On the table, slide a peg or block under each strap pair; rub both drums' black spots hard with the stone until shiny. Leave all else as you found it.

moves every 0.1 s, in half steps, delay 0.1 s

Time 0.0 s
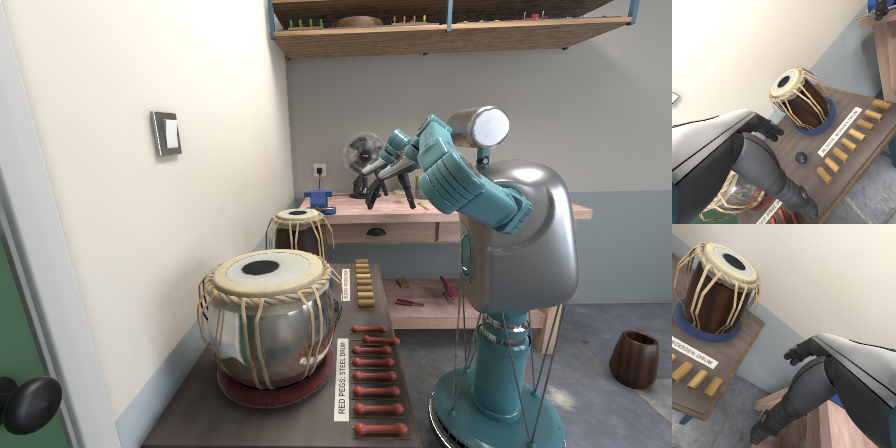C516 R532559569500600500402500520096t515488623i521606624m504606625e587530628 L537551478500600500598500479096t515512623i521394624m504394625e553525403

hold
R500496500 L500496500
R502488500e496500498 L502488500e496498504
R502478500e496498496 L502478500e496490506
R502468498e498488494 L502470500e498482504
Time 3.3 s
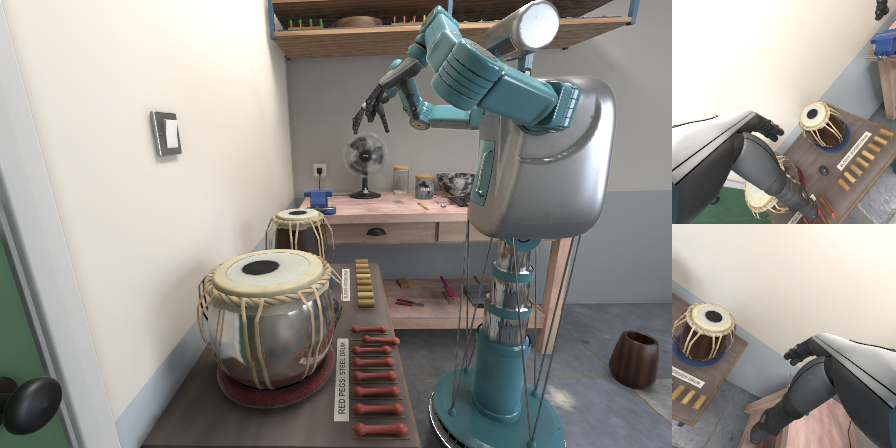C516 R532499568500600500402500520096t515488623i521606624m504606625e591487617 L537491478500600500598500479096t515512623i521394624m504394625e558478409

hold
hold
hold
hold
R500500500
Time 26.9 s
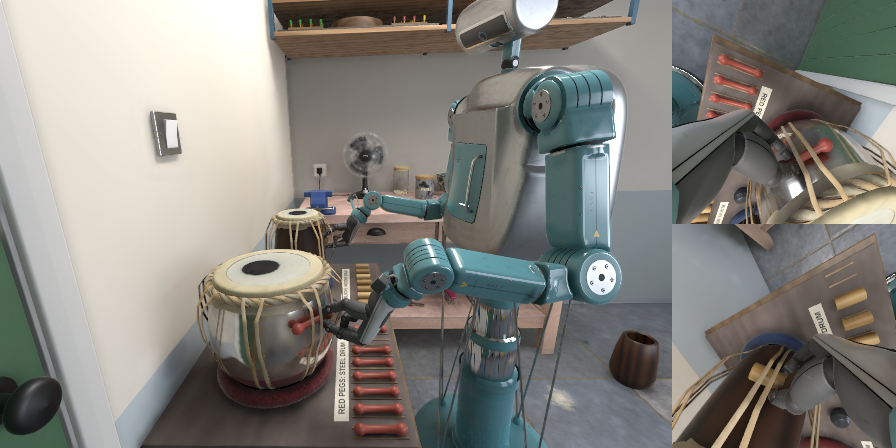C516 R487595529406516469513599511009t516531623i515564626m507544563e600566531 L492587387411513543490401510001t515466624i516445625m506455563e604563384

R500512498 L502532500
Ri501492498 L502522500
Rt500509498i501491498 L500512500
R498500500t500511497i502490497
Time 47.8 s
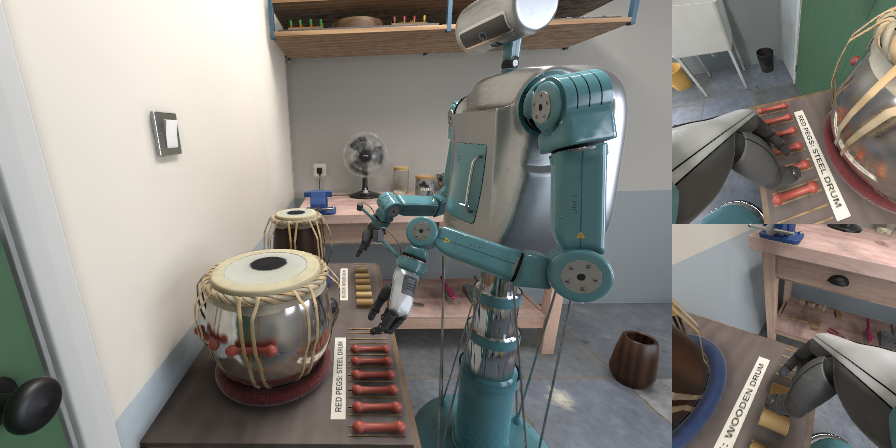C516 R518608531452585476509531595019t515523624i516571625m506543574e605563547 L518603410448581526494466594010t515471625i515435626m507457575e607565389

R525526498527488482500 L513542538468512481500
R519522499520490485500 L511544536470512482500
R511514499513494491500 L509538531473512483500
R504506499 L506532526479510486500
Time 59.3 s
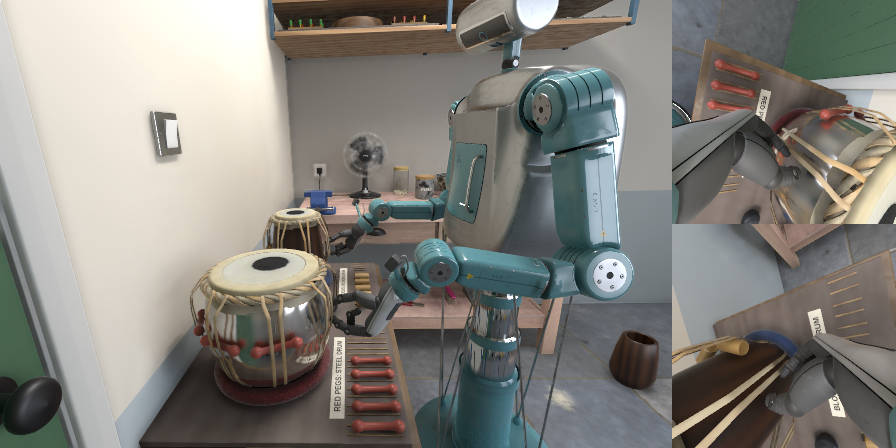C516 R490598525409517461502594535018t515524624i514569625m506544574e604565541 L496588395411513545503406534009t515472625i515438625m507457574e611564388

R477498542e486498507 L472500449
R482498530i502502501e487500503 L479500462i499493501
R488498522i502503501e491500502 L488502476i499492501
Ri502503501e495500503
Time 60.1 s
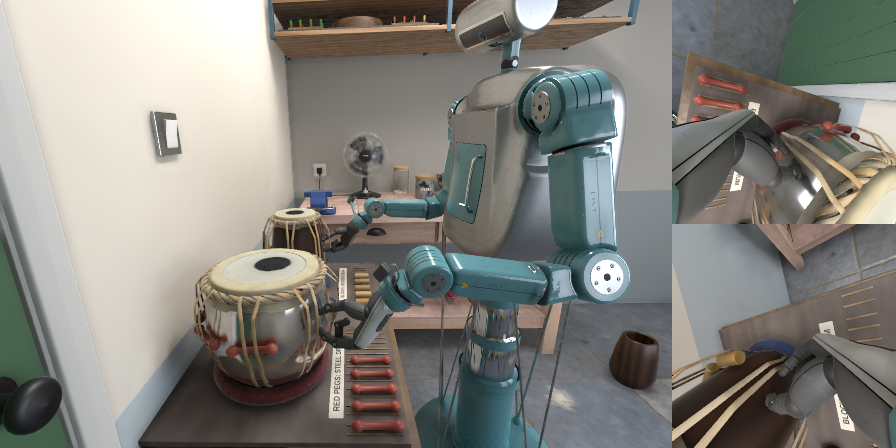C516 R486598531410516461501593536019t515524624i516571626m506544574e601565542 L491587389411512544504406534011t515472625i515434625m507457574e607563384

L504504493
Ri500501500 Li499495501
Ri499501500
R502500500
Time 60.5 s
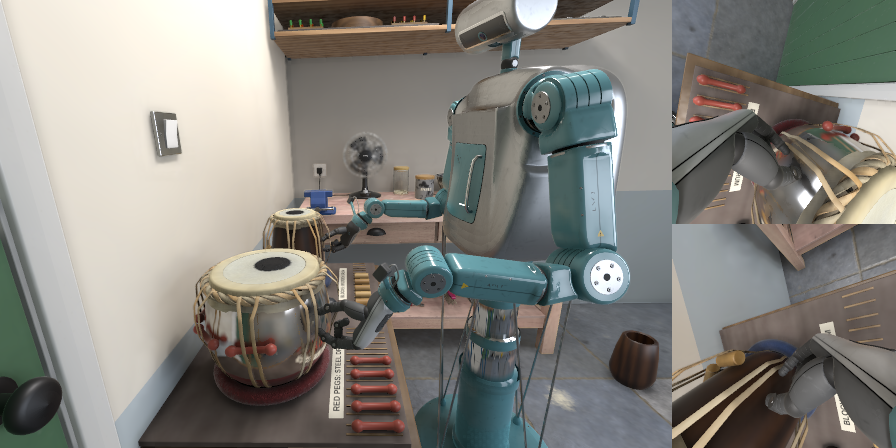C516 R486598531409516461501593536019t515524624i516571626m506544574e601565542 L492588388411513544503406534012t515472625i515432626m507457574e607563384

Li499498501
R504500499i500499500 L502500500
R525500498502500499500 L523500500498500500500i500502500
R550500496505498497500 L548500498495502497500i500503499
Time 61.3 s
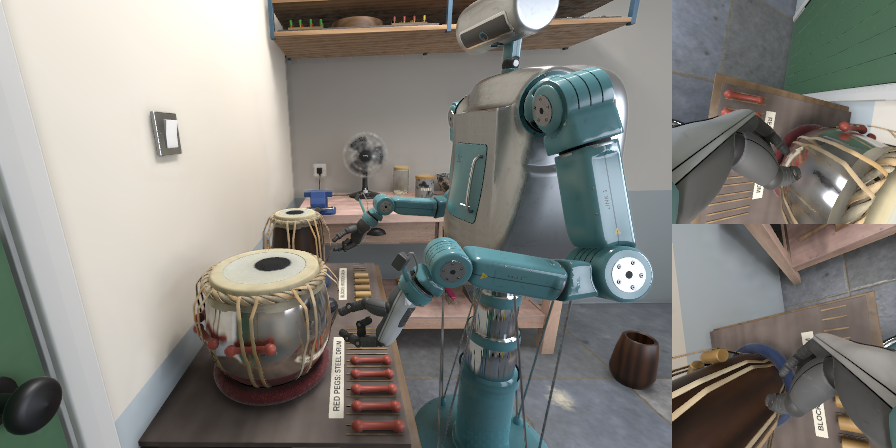C516 R498598529415532458507586551019t515524624i515571626m506544574e609564543 L503588390416528546497413549011t515472625i515434626m507457574e615562383

R530504487532484479500 L528506520468514481500
R530506487532484479500e491496512 L528508520468514481500e494496490
R528508487532484479500 L526512521468514481500e492498492
R528510489532484479500 L523516522466514481500e488500497
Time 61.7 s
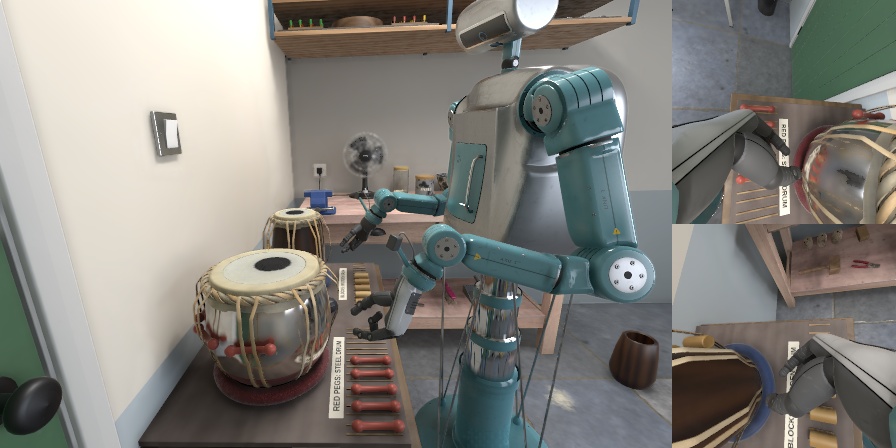C516 R505600527426554459512570571019t515524624i515571626m506544574e607564545 L510591394426550544492428569011t515472625i515435626m507457574e614562381

R530512487530484479500 L521520524466514481500e485504502
R530514487530484479500 L521522524468514481500e482504506
R529518485532484479500 L521526524468512481500e483506508
R529520485532484479500 L518528525468512481500
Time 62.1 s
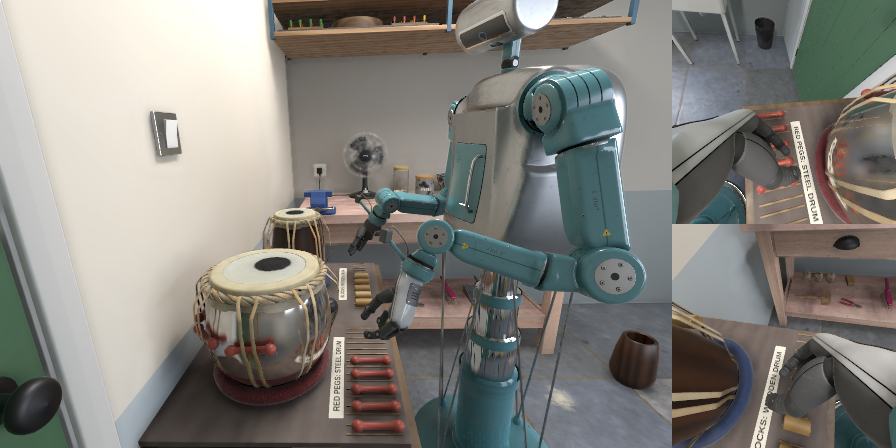C516 R511603525438570465512553584019t515524624i515571626m506544574e605564545 L514596398436567538491445583011t515472625i515435626m507457574e612562382

R531522485532484479500 L516530527468514481500
R528524487532484479500 L516534527468514481500
R529526485530486479500 L516538527468514481500
R529528485530486479500 L514540526468514481500
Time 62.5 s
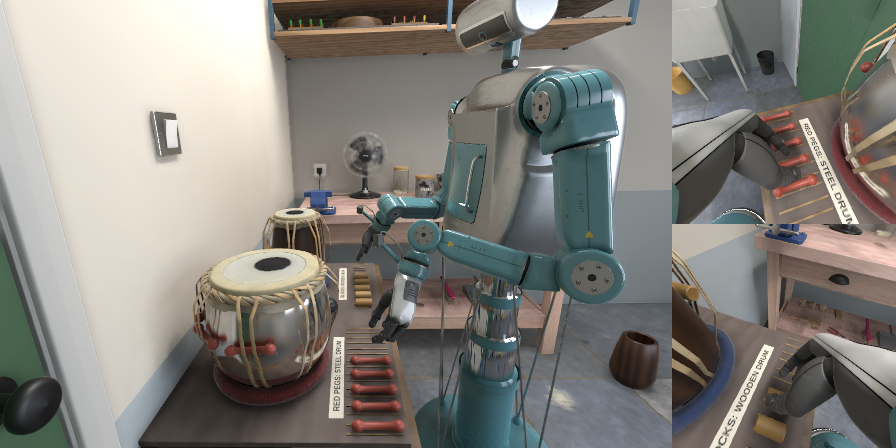C516 R518608522453585477508530595019t515524624i515571626m506544574e602565543 L518603403449582525494467594011t515472625i515435626m507457574e608564385

R524526488525488482500 L514542526470512482500
R517522490520490487500 L511544528470512482500
R510512494510494492500 L509540523475510485500e474504520
R504504499 L506530518480508489500
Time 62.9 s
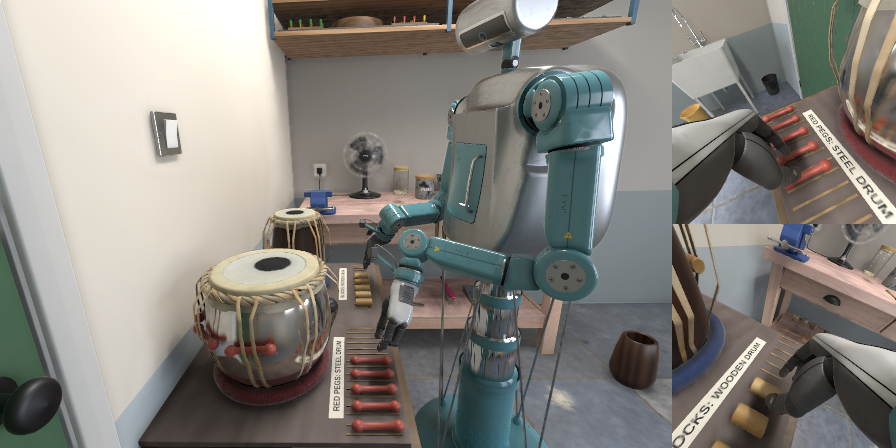C516 R523614520466593489503513599019t515524624i515571626m506544574e600565539 L521613408463593508501491600011t515472625i515435626m507457574e601565392

L504516509489506493500
R500500500500500500500 L503506505497502497500
hold
hold
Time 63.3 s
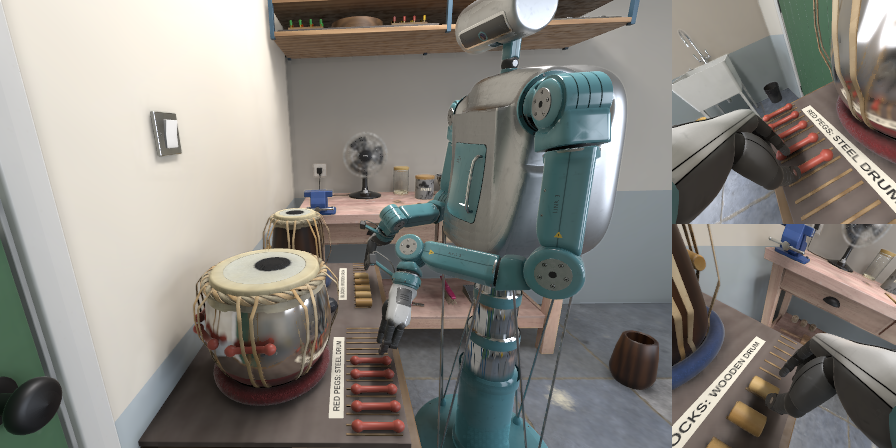C516 R523614520466593489502512599019t515524624i515571626m506544574e600565540 L522615409466594504503496600011t515472625i515435626m507457574e600565393

L498500500
hold
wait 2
R500516500 L500516502
R502532500500502500500e498500500 L499530504
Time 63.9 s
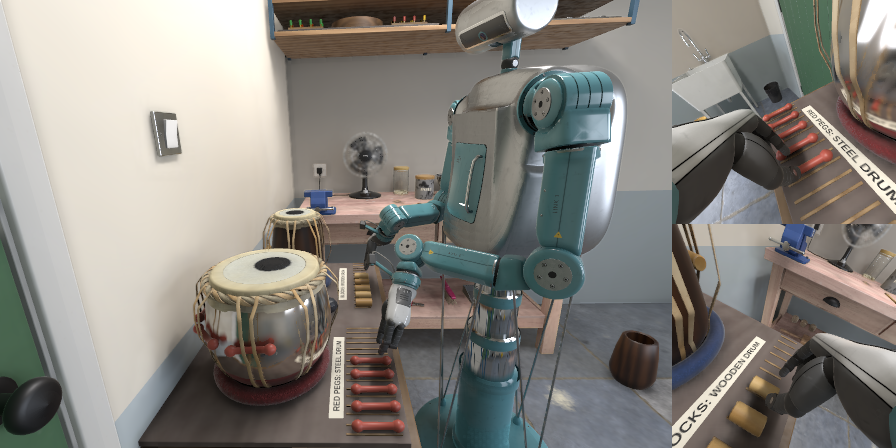C516 R523614520466593489502512599019t515524624i515571626m506544574e600565539 L522615409466594504503496600011t515472625i515435626m507457574e600565393

R502540500e496500499 L500538502
R500538500 L500538500
R500532500 L502532500
R500524500 L502522500
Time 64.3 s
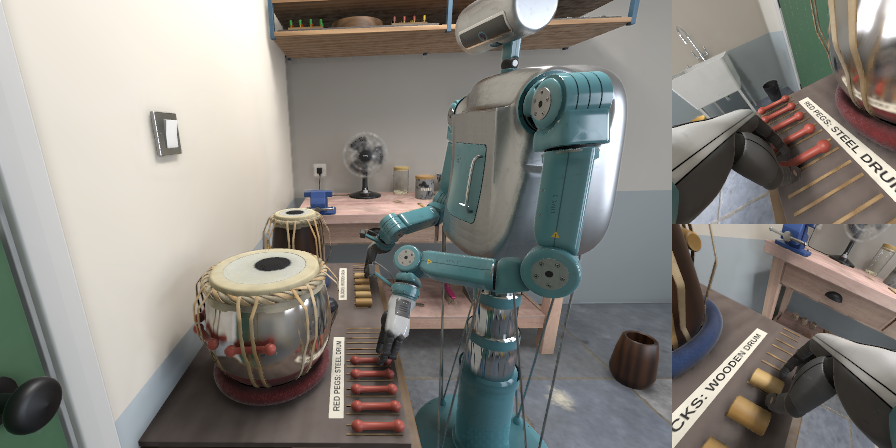C516 R523623520466593490503512599019t515524624i515571626m506544574e599565539 L522624410466594504502496600011t515472625i515435626m507457574e599566395

R500512500 L500512500
hold
hold
Rt500502500i500496499 Lt500497500i501505500
Rt500504500i500493499 Lt500495500i501507500
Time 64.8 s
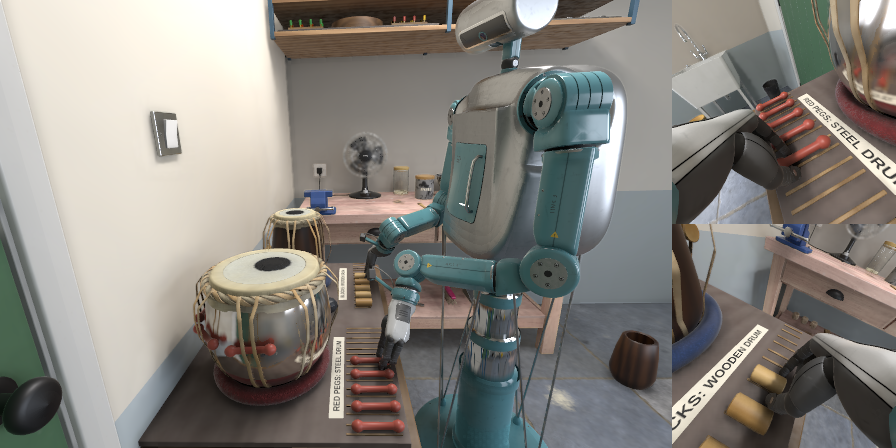C516 R523624520466593489503512599018t515524624i515570626m506544574e599565538 L522625410466594504502496600010t515471625i515436626m507457574e599566395

Rt500504500i500494500 Lt500495500i501507500
Rt500504500i500496500 Lt500495500i501507500
Rt500504500 Lt500495500i501508500
Rt500504499i501495499m500500499 Lt500499500
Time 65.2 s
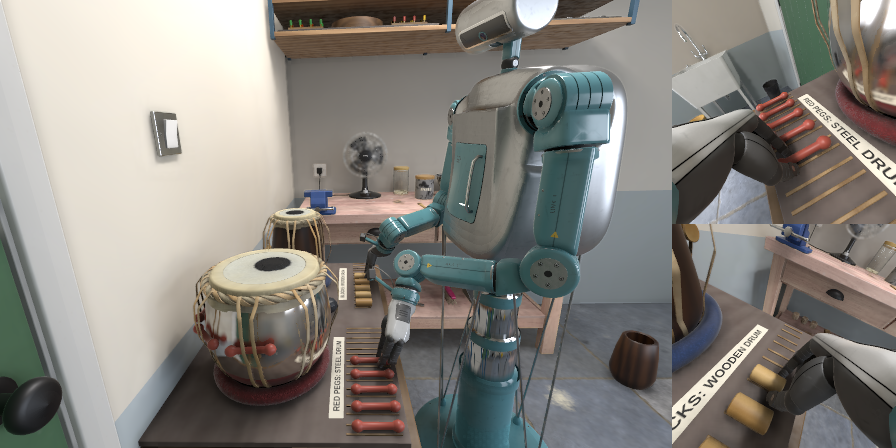C516 R523624520466593489503512599012t515528624i515565626m506544574e599565538 L522625410466594504502496600002t515466625i516442627m507457574e599566395

Rt501509498i502489497m500500497 Lt500494498i501509497
Rt501514496i502484495 Lt501487495i502514494m500500497
R500496500m500500497 L501498502t502483493i503517492
R500476500t501516495i502485495m500500497 L506474501500498500500t502484494m500500497
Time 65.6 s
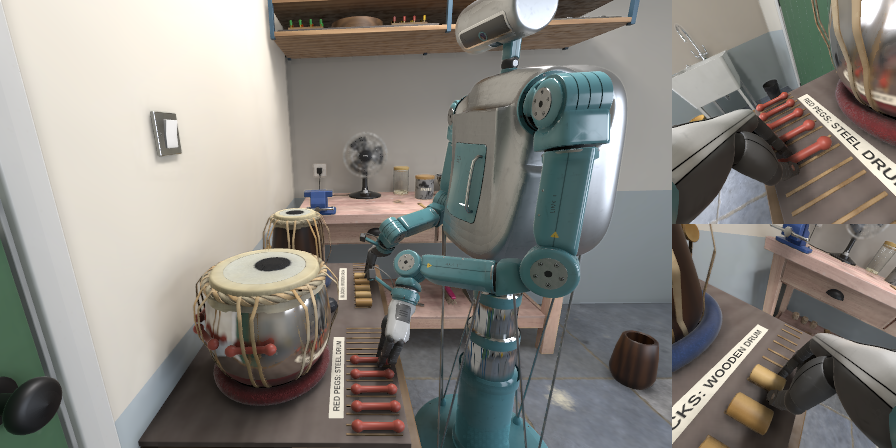C516 R523624520466593489503512599010t515529624i515563625m506544571e599565538 L522625410466594504502496600000t515464624i516443626m507457572e599566395

R500452502498502501500m500500497 L509448498503498503500i503518493m500500497
R497440505488508507500t501515496m500500497 L506434491515494506500t501488496i502515494m500500497e519496474
R493440511477512511500 L504434484527488509500t501489497i501513495m500500497e524494469
R490444514472516513500m500500497 L501436482532484512500t501491497i501512496m500500497e525494473
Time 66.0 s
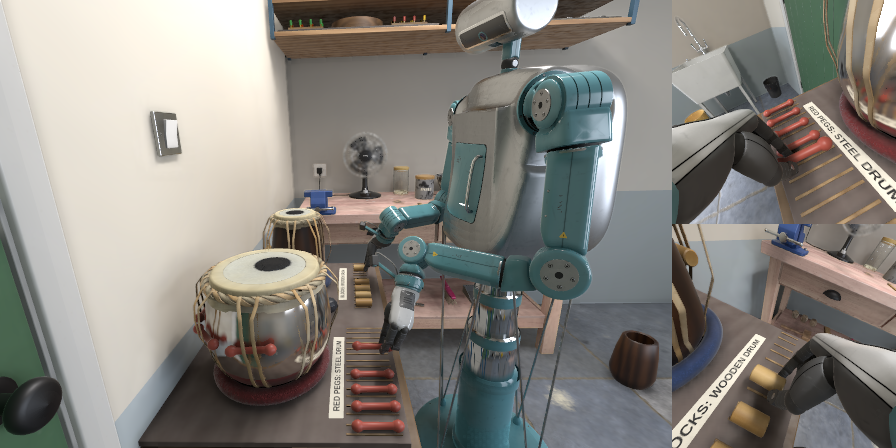C516 R522613521461591483507521597010t515529624i515563625m506544568e602565541 L523613409462592512498486599000t515465624i516443626m507456568e603565391

R490450514470518513500 L499442481532482512500t501493498i501508497m500500497
R489454512470518513500m500500497e515498514 L497448481534482513500m500500497
R489458512469516515500 L495452480534484513500i501508498m500499498
R486462513469516515500m500501498 L495454480534484513500t501492498m500499498
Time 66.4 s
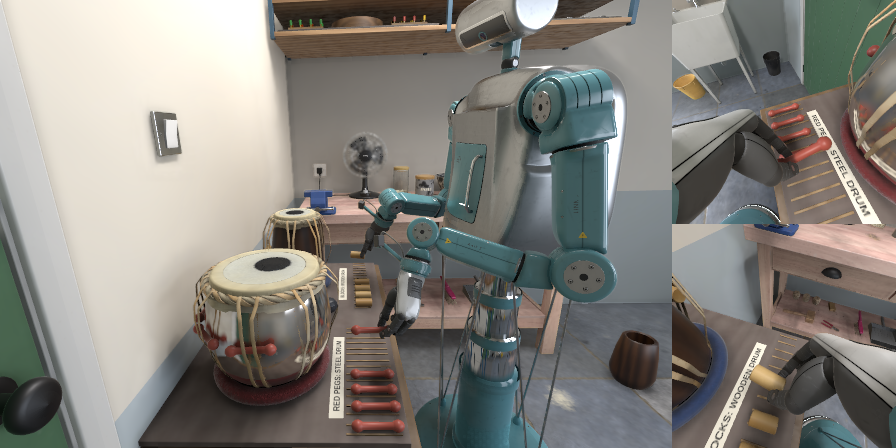C516 R519602523450581470516543589010t515529624i515563625m506544564e605564544 L522601405452583528488462592001t515466624i516443626m507456565e609564387

R486464513470518513500 L494456482533484515500t502490497i502511496
R483466510470518513500 L494462484533484515500t501493498i501509497
R483470510469518515500 L492466483534484513500t501492498
R483474510469518515500 L490468483534484513500t501490497i502510496e515496498
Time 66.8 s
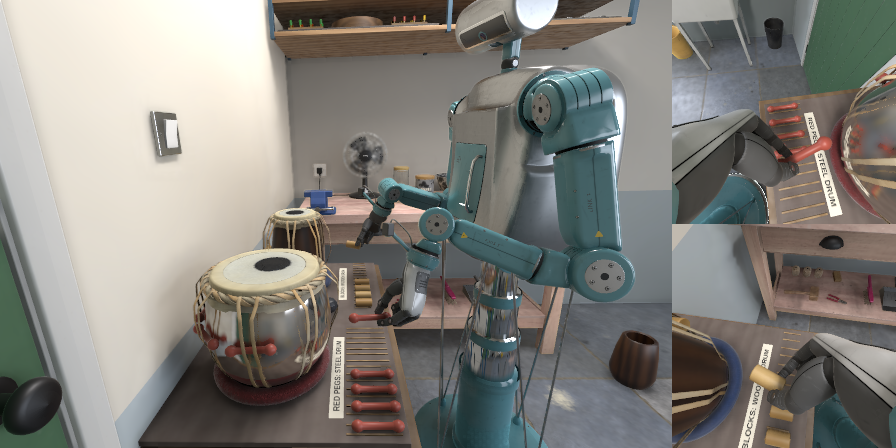C516 R516595525438568460521563575011t515529624i515563625m506545563e608564543 L520592402440569541483440578002t515466624i516443626m507455563e613564387

R481476510467518514500 L489470485534482513500t501492498i501508497e515498500
R481478510467516514500 L489474485534482513500
R481482510469516515500e509500496 L487478486534484513500t501491498
R479484509470518513500e506498508 L487482486534484513500
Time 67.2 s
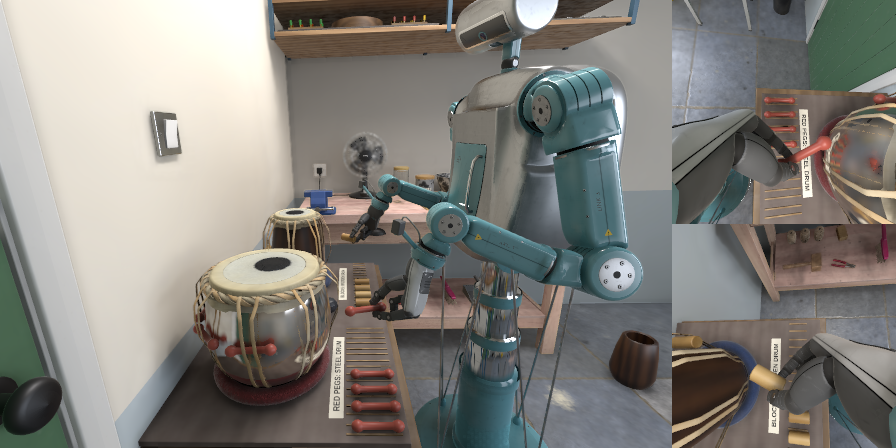C516 R511590527426551455521581555011t515529624i515563625m506545563e611565541 L517586399429552548482421558002t515466624i516443626m507455563e616563388

R477486509470518513500e504496516 L487484486534484513500t501490497i501510497e514498502
R475490508469518515500e504498507 L485488488535484515500t501488496i502512496e515494489
R475494508469518515500 L483490487533484515500t501490497i502510497m500500499e513494491
R476496506469516515500 L483494487534484513500t501492498i501509497e509498504
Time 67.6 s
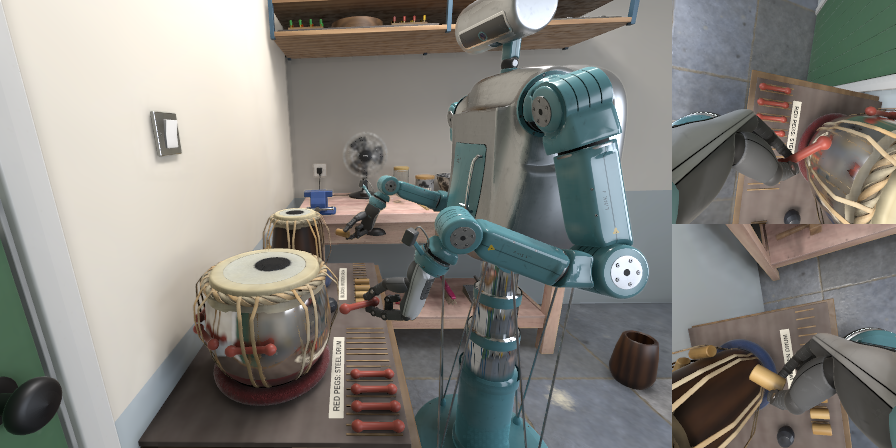C516 R506587529416533456518592533011t515529624i515563625m506545563e611564542 L514582397419532549485408535001t515465624i516443626m507455563e619563387

R472498503470516513500 L480496491534484513500t501493498i501508497e506498501
R460500494475514510500 L469498500530486512500t501491498i501510497e493500494
R449500483481510510500 L458500512523488508500t501492498i501508498e477506500
R448500476490506506500 L453502523513492505500
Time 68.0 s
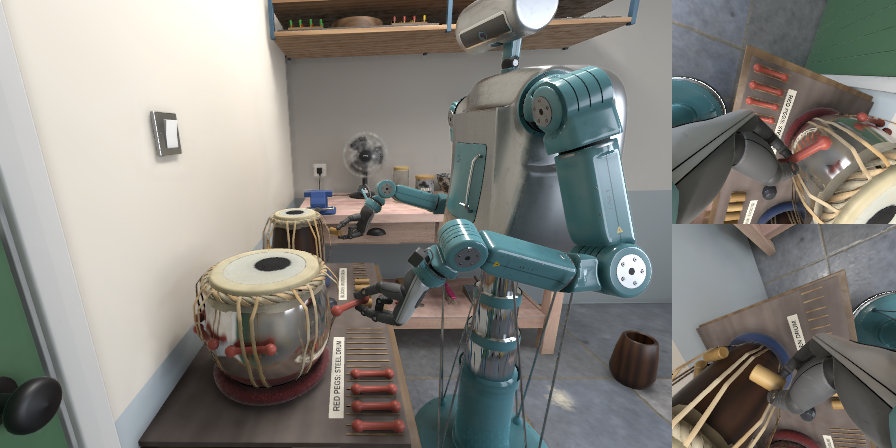C516 R498586528410518460513598514011t515529624i515563625m506545563e608565538 L507581396412515546490401513001t515466625i516443626m507455563e617563387

R459500475 L460502529m500500501
R477498484 L477500519
R493500494 L492500506
hold
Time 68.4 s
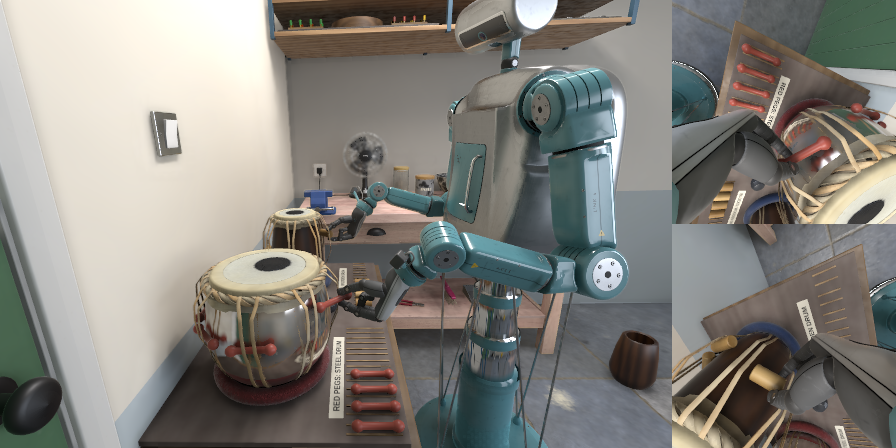C516 R492586524410516460512598512011t515529624i515563625m506545563e603566535 L502581400411513544491401511001t515466625i516443626m507455563e612564390

hold
R500500500
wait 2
R498500501501500502500 L498500501
R493502502505502505500 L492502500500498500500
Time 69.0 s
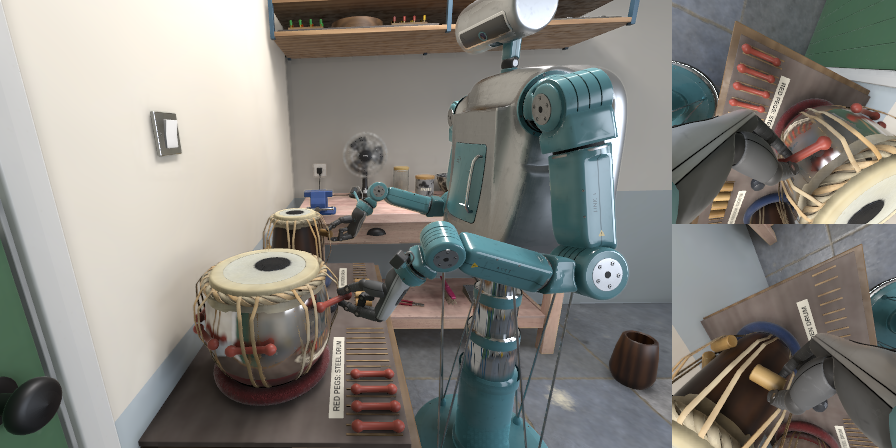C516 R492586524410516460512598513011t515529624i515563625m506545563e603566535 L502581400411513544491401511002t515466625i516443626m507455563e612564390

R489502510 L482504489
R486500515 L475502477500498500500
R480500520 L465500466
R478502523 L460500463
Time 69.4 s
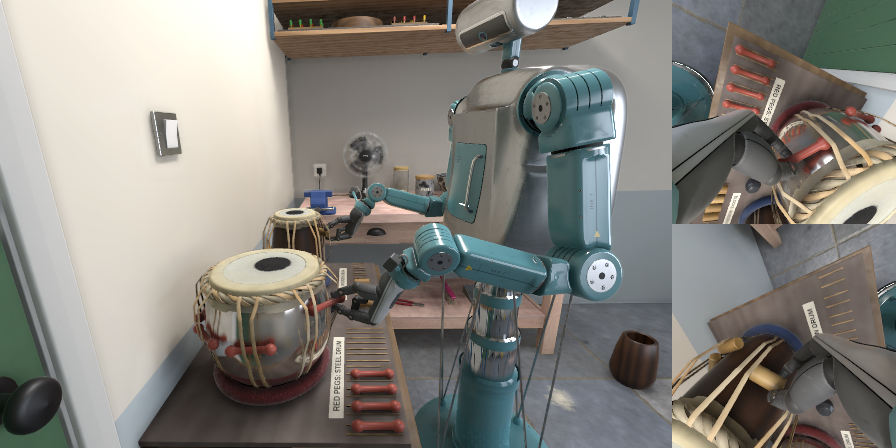C516 R489586527409515461510598515011t515529624i515563625m506545563e601566535 L497582396411513543491401511002t515466625i516443626m507455563e607564389

R479502524 L462502463
R482506520 L469508469
R490520514 L481520479
R498534510 L493534488
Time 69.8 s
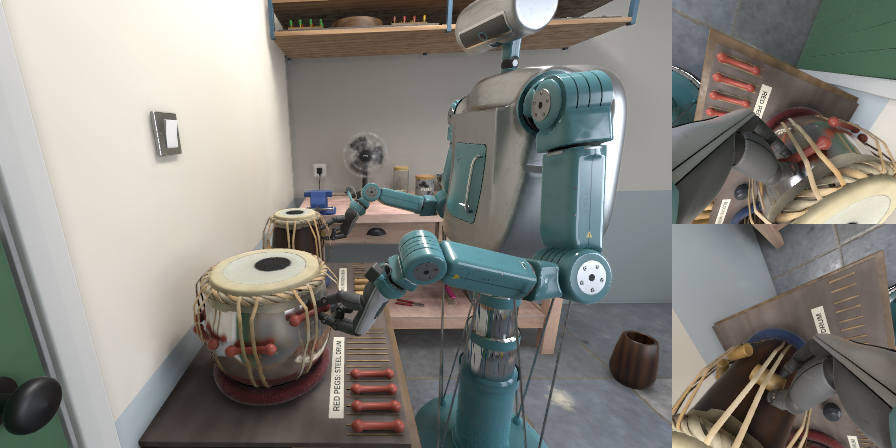C516 R485588531409515461510598515011t515529624i515563625m506545563e597565538 L490584390411513544490401511002t515466625i516443626m507455563e601564385

R503542505 L500540494
R503540503 L501540496
R503532503 L500532498
R501522502 L500522500
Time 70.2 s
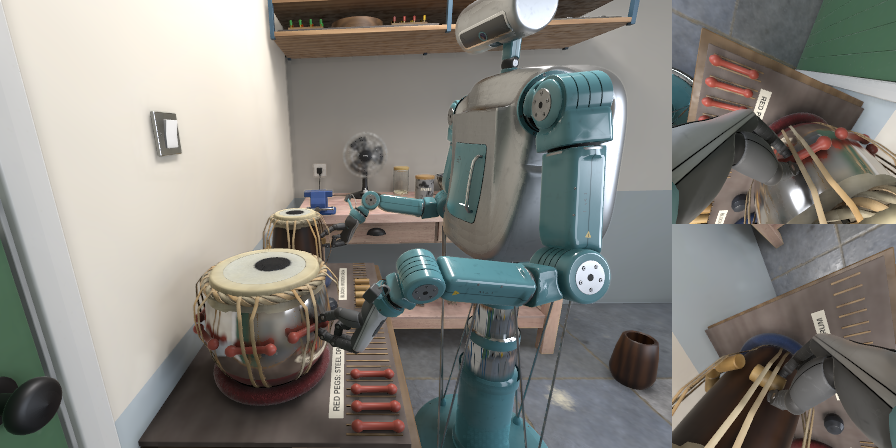C516 R486596532409515461510598515011t515529624i515563625m506545563e598565537 L490591389411513543491401511002t515466625i516443626m507455563e601564386

L502512500
hold
L500500500
hold
R500500500
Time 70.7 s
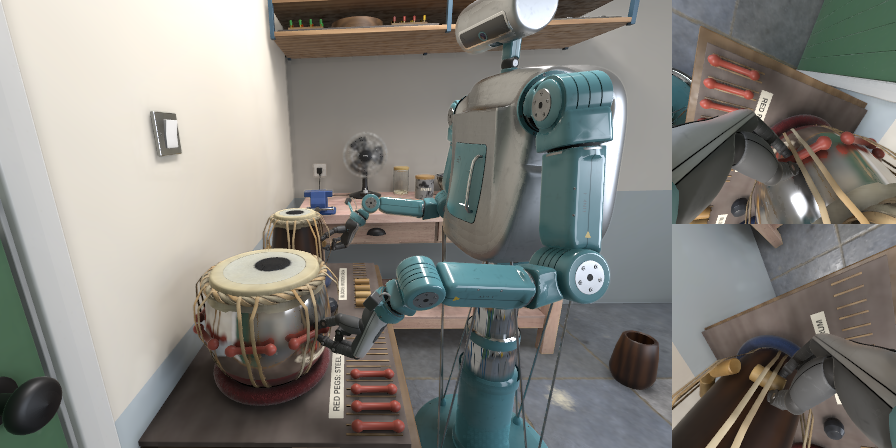C516 R486597532409515461510598515011t515529624i515563625m506545563e599565537 L490593389411513543491401511002t515466625i516443626m507455563e601564387

hold
Rt502512497i502489497 L500500500t501494498i501506498
Rt500504499i500496499 Lt500498499i500502499
Rt500499500i500501500 Lt500501500i500499500
Rt500499500i500501500 Lt500501500i500499500
Rt500498500i500501500 Lt500502500i500498500
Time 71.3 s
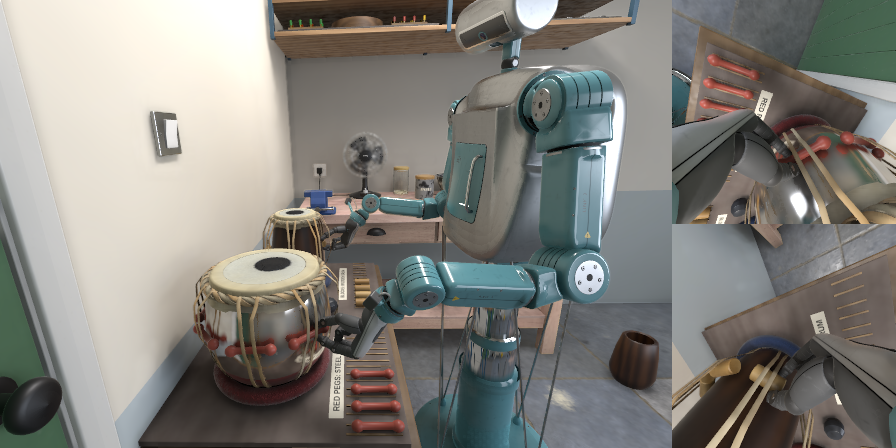C516 R486597532409515461510598515013t515527624i515565625m506545563e599565537 L490593389411513543491401511004t515467625i516441626m507455564e601564387

Rt500498500i500502500 Lt500503500i500498500
Rt500496500i500504500 Lt500505500i499493500m500501502
Li499494499m500502504
Rm500499504 Lt500502500m500500503
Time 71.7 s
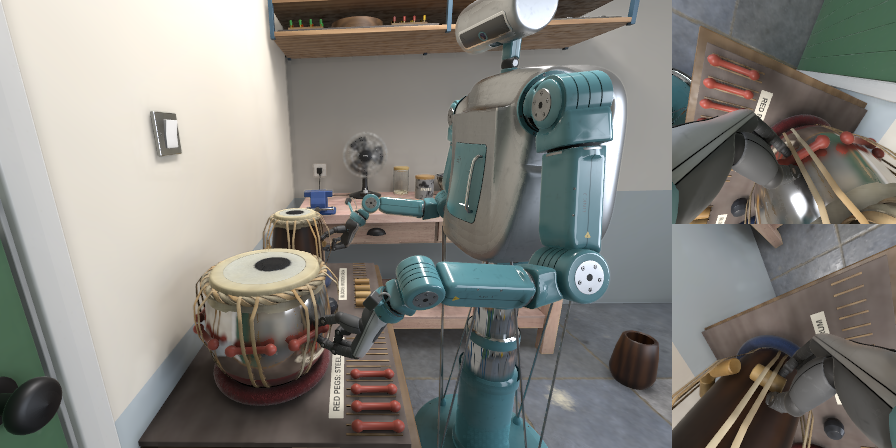C516 R486597532409515461510598515018t515524624i515569625m506545563e599565537 L490593389411513543491401511010t515472625i515436626m507456566e601564387

Rm500498507 Lm499500507
R502500500m500498508 L504500501t500499500
R520500501502500500500m500500505e521500505 L521498499500500502500i500501500m500500505e524498494
R540500496506502501500m500501503e544502499 L542496505495500503500i500501500
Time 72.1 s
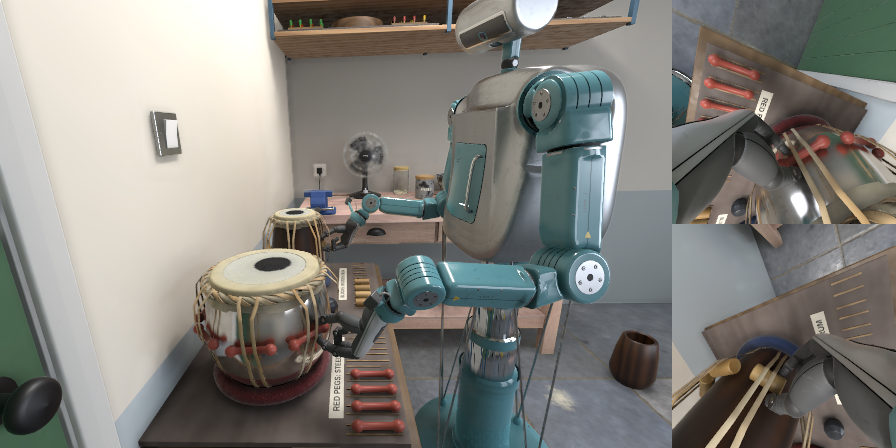C516 R487597532409515462510598515018t515523624i515570626m506543571e600565538 L491593389411513543491401511011t515471625i515434625m506457572e603564386

R557502463517506504500m500500502 L557490537486502507500m500500502
R556504428527508509500m500500502 L559484575477504511500e576500528
R538502407529510509500e550498416 L549480599472506513500e567498544
R517500401525508508500e524496440 L535480606474506514500e549502568
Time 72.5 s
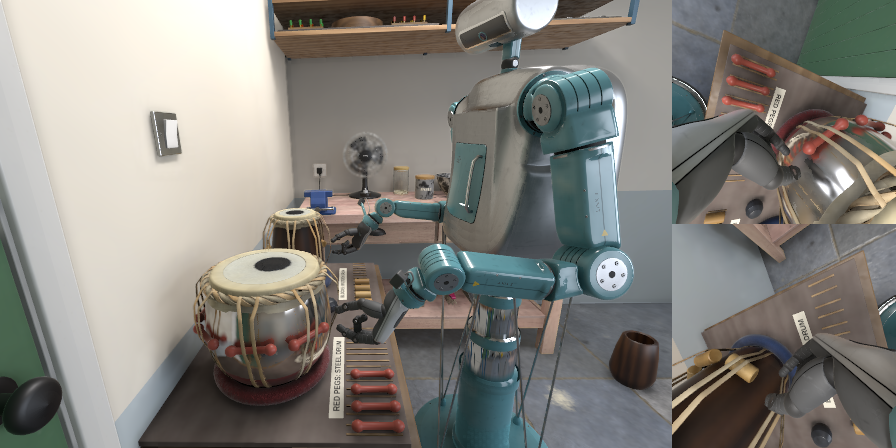C516 R497598520406516469507595530019t515523624i515570626m506543574e612566525 L503590402411514544498403526010t515471625i515435625m506457574e617564392

R492500419515504506500e494500467 L512484600483502510500e523506580
R475500446e470502488 L493492585490502506500
R461500474e456504509 L473496551
R462502494e459504516 L465500516
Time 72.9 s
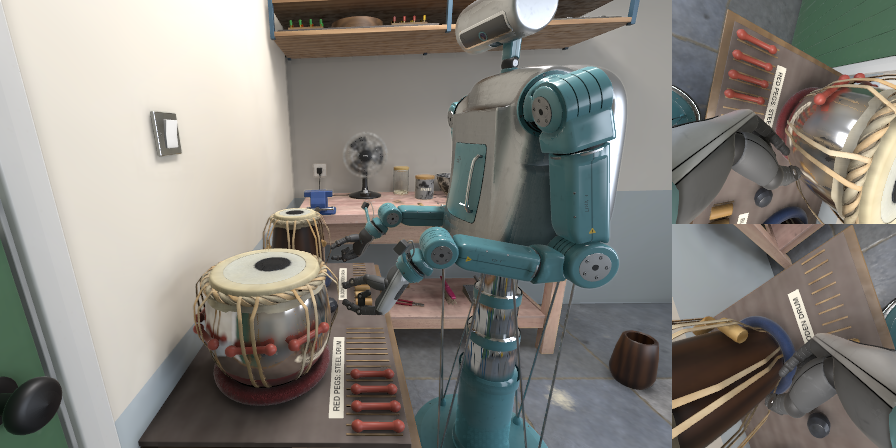C516 R493597508405516472505593536019t515523624i515570626m506543574e608566522 L502587419411513544503406534010t515471624i515435625m506457574e618565405

R477502517500498498500e475502525 L475502483
R494500531500496498500e491500535 L491500463
R501500544500494500500 L498500450
R500500548500494500500 L497500439
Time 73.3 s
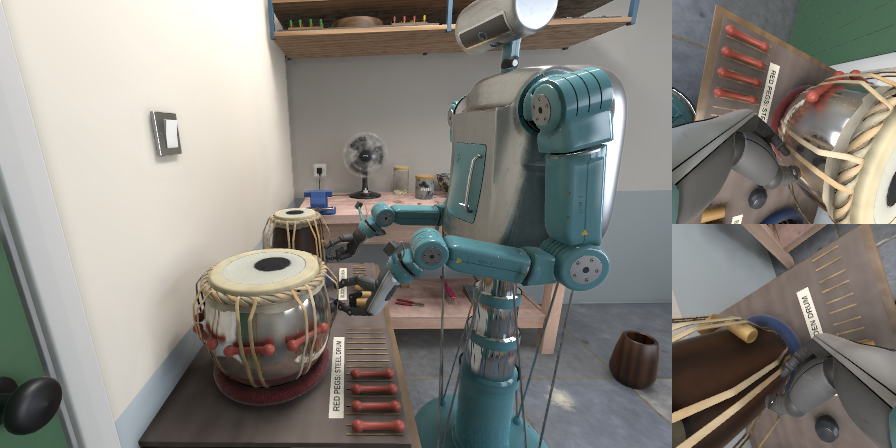C516 R491598512406516469505593536018t515523624i514569625m506543574e605566528 L499588413411513544503406534009t515471624i515438625m506457574e614565401

R494498554502494500500i501501500 L493502438
R491498560504494501500 L488500435i500496501e492498467
R488498557502494500500i501502500 L485500438i499495501
R484498556504494501500 L481500437
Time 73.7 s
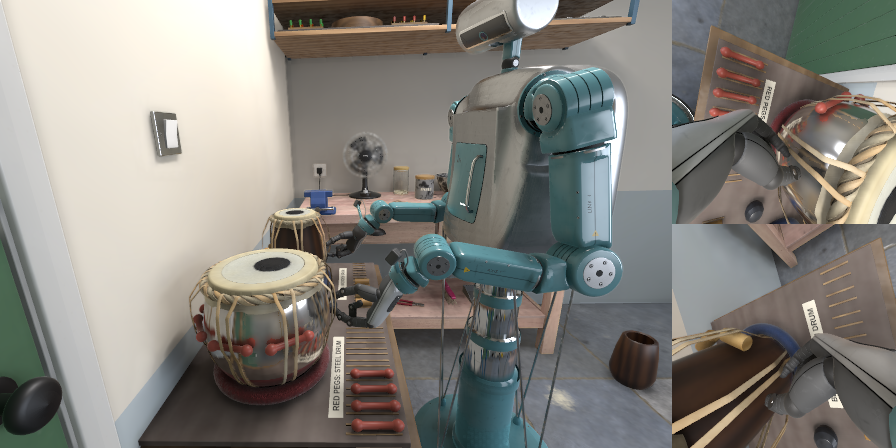C516 R490598521408517464503594535018t515523624i515569625m506543574e604566537 L498588403411513545503406533008t515471625i516439625m506457574e613565394

R480498555503492503500e488494530 L475502438i499493502
R479498550503494503500i502503501e488496515 L472500441
R476496545e483498508 L472502447i499492501
R479498534e484500504 L475502461
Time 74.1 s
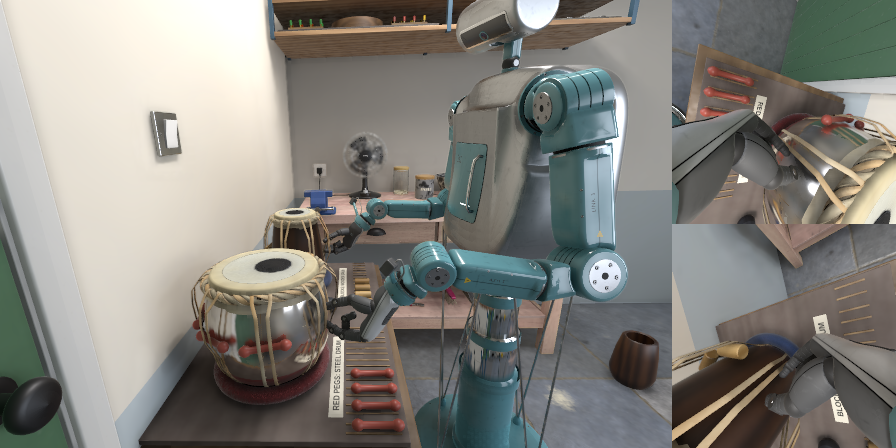C516 R488598528410516460501593536018t515523624i515569625m506543574e603565541 L494588393411513545503406533009t515471625i515437626m506457574e610564389

R485498525i502503501e489500501 L482500473
Ri502504501e494500500 L490500483i499492501
R494498509502500500500 Li500493501
L500502494498498500500
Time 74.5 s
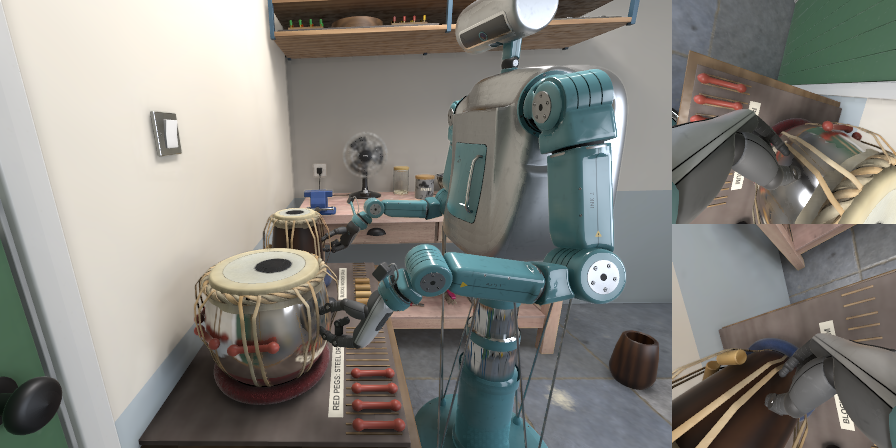C516 R486598531410516461501593536019t515523624i516571626m506543574e601565542 L491587389411513544503406533010t515471625i515435625m506457574e606564385

hold
Ri500502500
Ri500501500
hold
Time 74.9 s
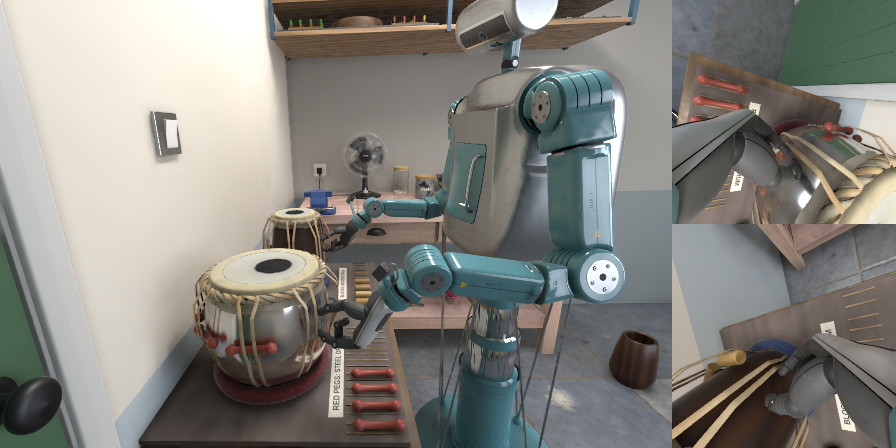C516 R485597531410517461501593536020t515523624i516572626m506543574e601565542 L491588389411513544503406534012t515471624i515432626m506457574e606564385

Ri499500499 Li499499501
Li499500501
R523500500502498500500 L521500499498500500500i499502500
R550500496505498497500 L546500497494502499500
R558498490513494491500i500499500 L556500500485506492500i500504499
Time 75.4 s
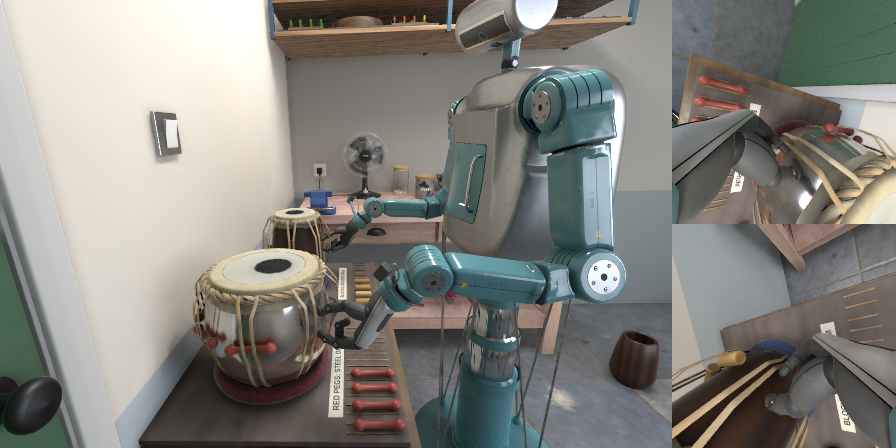C516 R488598532410517460501593537020t515523624i515572625m506543574e605565542 L494588389411514544502406535012t515471625i514432626m506457574e611563385

R546498481522488485500 L547498504477510486500i501503499
R533500475530484481500 L533500506470514482500
R529502476532484479500 L527504507468514481500e504492478
R531502475532484479500 L527506507468514481500
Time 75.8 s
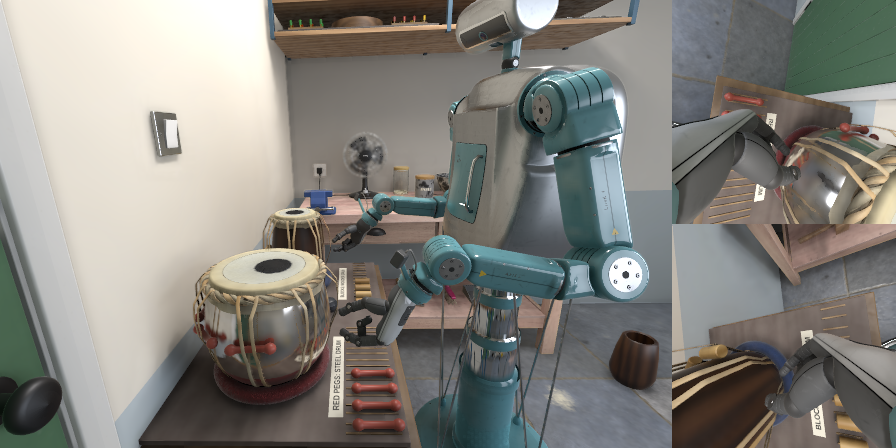C516 R498598528416534457507585553019t515523624i515571625m506543574e608565542 L503588389417531546497414551010t515471625i515435625m506457574e615562382

R531504475532484479500 L529510509468514481500
R529508474532484479500e488502499 L526512511468514481500
R530510473532486479500e484502498 L524516510468514481500
R532514473532486479500 L522518512468514481500
